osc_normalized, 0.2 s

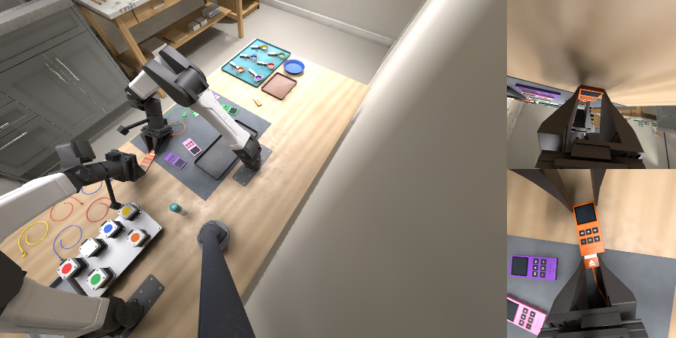R 430 -99 817, -17 49 -85, 95 32 -1, 25. L 400 0 814, 23 -62 -75, 94 35 0, 39. Camera -124 -49 1423, 25 -34 -91, -81 -59 0

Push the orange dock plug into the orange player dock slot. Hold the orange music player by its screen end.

[-0.003, 0.006, 0.000, 0.003, 0.003, 0.000, 0.59, 0.000, 0.000, 0.000, 0.000, 0.000, 0.000, 0.23]
